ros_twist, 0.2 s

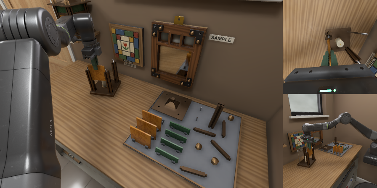R 653 444 193, 0 0 -100, 95 33 0, 5. Base. Camera 188 -128 596, 64 40 -66, 51 -86 -3

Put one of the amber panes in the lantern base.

twist: {linear: {x: 0.003, y: 0.005, z: -0.152}, angular: {x: 0.00, y: 0.00, z: 0.00}}
gripper: {position: 0.000}
cmd_vel: {linear: {x: 0.000, y: 0.000}, angular: {z: 0.00}}
